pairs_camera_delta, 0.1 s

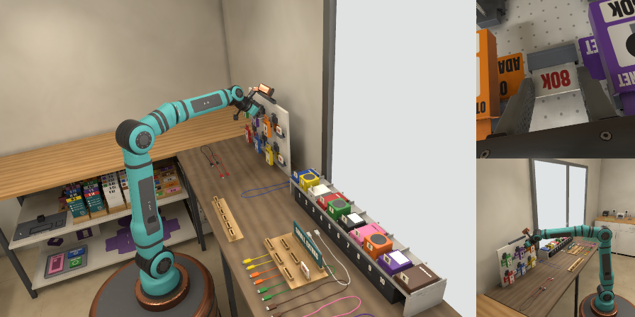R 138 -205 1794, 72 44 53, -35 -42 83, 45. Camera 1759, -11 -87 -48

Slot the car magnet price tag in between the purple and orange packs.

position x=-1 y=+0 z=+0 rotation rx=-0.1 ry=-0.1 rz=+0.1 grip=+10
